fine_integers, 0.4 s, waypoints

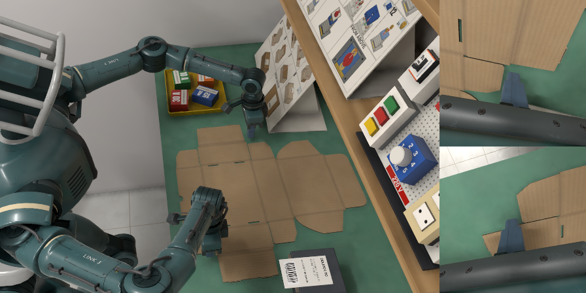R 424 -167 855, 1 0 -100, 1 100 0, 0. L 611 243 849, 1 -1 -100, 1 100 -1, 0. Base. Camera 344 -842 1946, 11 69 -72, 99 -15 0
42439,-16673,85482,200,31331,32,0,61128,24251,84853,104,31360,-153,0,0,0,0

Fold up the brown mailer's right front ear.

42970,-16067,83291,178,31319,47,7,60552,23710,82705,127,31351,-145,27,-6,-6,0
